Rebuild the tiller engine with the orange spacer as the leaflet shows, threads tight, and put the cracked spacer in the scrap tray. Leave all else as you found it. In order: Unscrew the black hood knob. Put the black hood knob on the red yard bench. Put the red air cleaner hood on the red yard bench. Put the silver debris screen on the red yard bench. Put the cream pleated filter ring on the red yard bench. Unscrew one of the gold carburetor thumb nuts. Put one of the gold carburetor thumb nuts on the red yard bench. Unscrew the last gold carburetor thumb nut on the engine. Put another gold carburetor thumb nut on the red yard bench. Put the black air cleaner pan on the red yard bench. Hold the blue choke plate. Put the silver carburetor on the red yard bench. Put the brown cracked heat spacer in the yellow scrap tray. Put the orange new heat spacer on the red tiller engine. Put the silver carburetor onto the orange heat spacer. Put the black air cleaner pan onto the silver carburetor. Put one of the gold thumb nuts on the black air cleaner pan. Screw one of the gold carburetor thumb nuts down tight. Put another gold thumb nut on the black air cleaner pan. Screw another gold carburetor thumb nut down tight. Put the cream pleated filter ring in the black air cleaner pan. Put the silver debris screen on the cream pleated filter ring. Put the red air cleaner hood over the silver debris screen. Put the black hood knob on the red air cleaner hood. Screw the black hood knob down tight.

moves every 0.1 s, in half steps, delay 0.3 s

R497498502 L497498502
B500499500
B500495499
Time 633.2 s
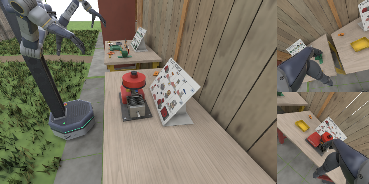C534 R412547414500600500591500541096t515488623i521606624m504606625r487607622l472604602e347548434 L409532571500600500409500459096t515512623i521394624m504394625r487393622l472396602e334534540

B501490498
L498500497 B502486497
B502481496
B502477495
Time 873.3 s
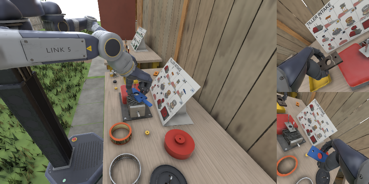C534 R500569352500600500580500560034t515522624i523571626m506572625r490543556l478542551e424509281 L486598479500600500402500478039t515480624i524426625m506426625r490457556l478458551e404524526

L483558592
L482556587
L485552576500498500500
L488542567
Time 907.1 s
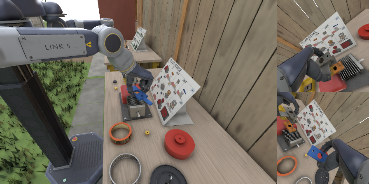C534 R500567352500600500580500560034t516522624i524571625m507571625r490543556l478542551e423509281 L489583426512599505403512478073t516497625i524409626m507409625r490457556l478459551e445524495

L498502504
L497500502
hold
hold
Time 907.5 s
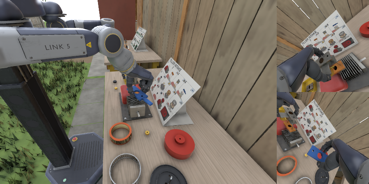C534 R500567351500600500580500560034t516522624i524571625m507571625r490543556l478542551e424509281 L490585425512599509403513478073t516497625i524409626m507409625r490457556l478459551e446524492

L498498501
L497500502
L497500502
Rt501522494 L498500501
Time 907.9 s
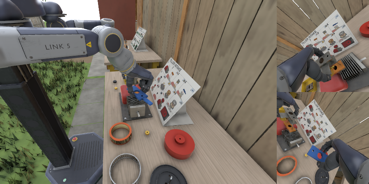C534 R500567352500600500580500560034t516522624i524571625m507571625r490543556l478542551e424509281 L489585425512599509403513478073t516497625i524409626m507409625r490457556l478459551e446525492

hold
hold
hold
L497498502
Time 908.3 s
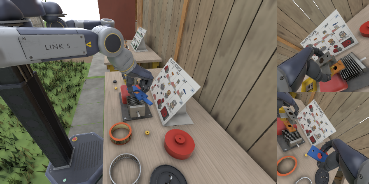C534 R500567352500600500580500560034t516522624i524571625m507571625r490543556l478542551e424509281 L490586425512599509403513478073t516497625i524409626m507409625r490457556l478459551e446525492

L497500502e500496500
L497502502e500498500
Le500500500
L498500501
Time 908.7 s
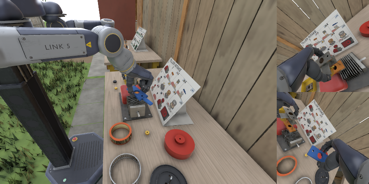C534 R500567351500600500580500560034t515522624i524571625m507571625r490543556l478542551e424509281 L489586425512599509403513478073t516497625i524409626m507409625r490457556l478459551e446525492

L498498501
hold
hold
L497502502
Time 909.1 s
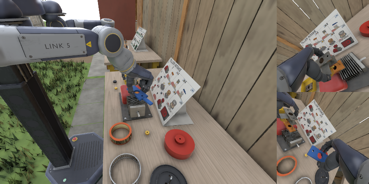C534 R500567352500600500580500560034t515522624i524571625m507571625r490543556l478542551e424508281 L490587425512599509403513478073t516497625i524409626m507409625r490457556l478459551e446525492

L497506502
L498508501
L498508501501500497500
L493508500502500492500
L490506499503500486500
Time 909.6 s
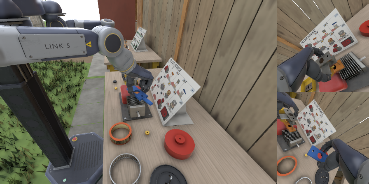C534 R500567352500600500580500560034t515522624i524571625m507571625r490543556l478542551e424508281 L489588426512599509403513478073t516497625i524409626m507409625r490457556l478459551e446526492

L493504500502500489500e505502492
L496500500501500497500
L504498502497500514500t502477499m499512498
L512498504496500527500
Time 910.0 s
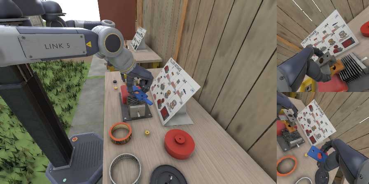C534 R500567352500600500580500560034t515522624i524571625m507571625r490543556l478542551e424508281 L489590425518598510404520479073t515498625i524409626m507409625r490457556l478459551e447527491

L508496505496500519500
hold
L494498499505500492500e507494488
L492500495510500486500
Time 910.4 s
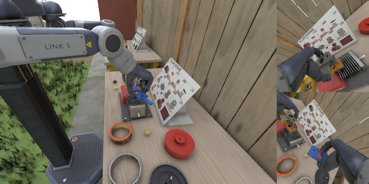C534 R500567351500600500580500560034t515522624i524571625m507571625r490543556l478542551e424508281 L490590425506599508403508478073t516498625i524410626m506410625r490457556l478459551e446527492

L493498500500500488500
L494498509488500493500
L495498508
L498502501503500501500
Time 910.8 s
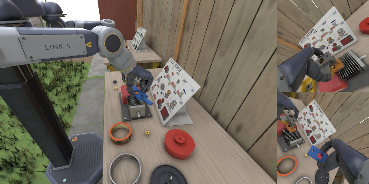C534 R500567352500600500580500560034t515522624i524571625m507571625r490543556l478542551e423509281 L490591425511599511403513479073t516498625i524410626m506410625r490457556l478459551e447526490

L498518497
L499534498e504516488
L498538501e502516492
L497534502e502516492
